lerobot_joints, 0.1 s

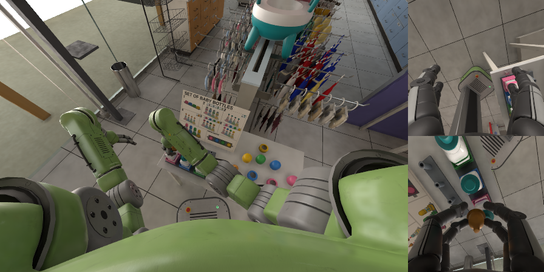R joints -44 5 47 60 120 147 37, 416 122 183, -1 -1 -100, -61 79 -1, 27, tips 19 -22 147, 18 21 146, -18 22 147, -18 -22 146. L joints 31 -26 82 56 122 146 -138, 410 397 216, 0 0 -100, 67 -75 0, 126, tips 18 74 147, 18 -74 147, -18 -74 147, -18 74 147. Torso joints 755. Base. Camera 99 -3 845, 50 -4 -87, -8 -100 0
{"right_j1.pos": -43.7, "right_j2.pos": 4.7, "right_j3.pos": 46.7, "right_j4.pos": 60.1, "right_j5.pos": 120.4, "right_j6.pos": 146.7, "right_j7.pos": 37.0, "right_grip.pos": 21, "right_thumb_x.pos": 18.7, "right_thumb_y.pos": -21.6, "right_thumb_z.pos": 146.6, "right_index_x.pos": 18.4, "right_index_y.pos": 21.3, "right_index_z.pos": 146.4, "right_middle_x.pos": -18.4, "right_middle_y.pos": 22.1, "right_middle_z.pos": 146.6, "right_ring_x.pos": -18.4, "right_ring_y.pos": -21.7, "right_ring_z.pos": 146.3, "left_j1.pos": 31.0, "left_j2.pos": -26.1, "left_j3.pos": 82.4, "left_j4.pos": 55.8, "left_j5.pos": 121.6, "left_j6.pos": 145.8, "left_j7.pos": -137.7, "left_grip.pos": 100, "left_thumb_x.pos": 18.4, "left_thumb_y.pos": 74.0, "left_thumb_z.pos": 146.6, "left_index_x.pos": 18.4, "left_index_y.pos": -74.1, "left_index_z.pos": 146.5, "left_middle_x.pos": -18.4, "left_middle_y.pos": -74.1, "left_middle_z.pos": 146.5, "left_ring_x.pos": -18.4, "left_ring_y.pos": 74.1, "left_ring_z.pos": 146.5, "t1.pos": 755.4, "forward.pos": 0.0, "left.pos": 0.0, "turn_left.pos": 0.0}

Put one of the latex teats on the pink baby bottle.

{"right_j1.pos": -46.4, "right_j2.pos": 10.8, "right_j3.pos": 39.8, "right_j4.pos": 59.2, "right_j5.pos": 124.5, "right_j6.pos": 142.0, "right_j7.pos": 43.4, "right_grip.pos": 21, "right_thumb_x.pos": 18.6, "right_thumb_y.pos": -21.1, "right_thumb_z.pos": 146.2, "right_index_x.pos": 18.4, "right_index_y.pos": 21.5, "right_index_z.pos": 146.3, "right_middle_x.pos": -18.4, "right_middle_y.pos": 14.2, "right_middle_z.pos": 144.6, "right_ring_x.pos": -18.4, "right_ring_y.pos": -14.1, "right_ring_z.pos": 143.8, "left_j1.pos": 31.0, "left_j2.pos": -26.2, "left_j3.pos": 82.5, "left_j4.pos": 55.8, "left_j5.pos": 121.5, "left_j6.pos": 145.9, "left_j7.pos": -137.7, "left_grip.pos": 100, "left_thumb_x.pos": 18.4, "left_thumb_y.pos": 74.0, "left_thumb_z.pos": 146.6, "left_index_x.pos": 18.4, "left_index_y.pos": -74.1, "left_index_z.pos": 146.5, "left_middle_x.pos": -18.4, "left_middle_y.pos": -74.1, "left_middle_z.pos": 146.5, "left_ring_x.pos": -18.4, "left_ring_y.pos": 74.1, "left_ring_z.pos": 146.5, "t1.pos": 755.4, "forward.pos": 0.0, "left.pos": 0.0, "turn_left.pos": 0.0}
